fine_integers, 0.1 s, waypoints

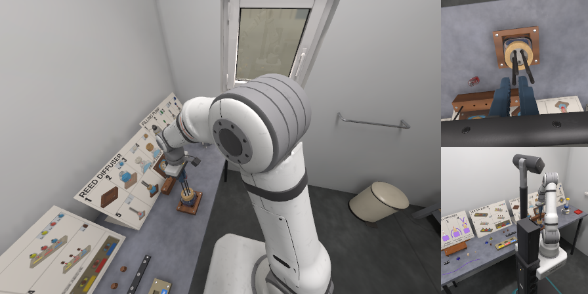R 309 416 214, -2 -1 -100, -100 1 2, 11. Base. Camera 2 169 766, 68 17 -71, 24 -97 0
30917,41646,21410,21918,-22236,-95,1058,0,0,0

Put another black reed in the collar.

30871,41655,21475,21953,-22283,-68,1268,0,1,0
